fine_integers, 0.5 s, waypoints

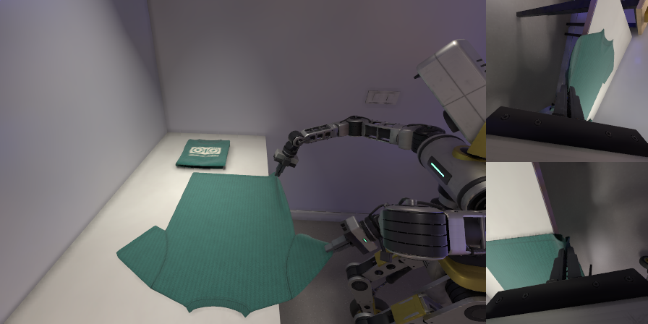R 579 -328 45, 32 6 -94, -93 -16 -33, 4. L 376 142 93, 72 12 -69, 68 11 73, 3. Base. Camera 542 683 685, 18 -85 -50, -97 -22 2
57944,-32752,4514,-21900,18535,-3094,417,37617,14244,9303,16129,19027,8263,298,0,0,0

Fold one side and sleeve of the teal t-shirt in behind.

59112,-32561,5629,-22061,18664,-2873,111,41958,14872,14641,16951,20040,6936,186,8,0,0
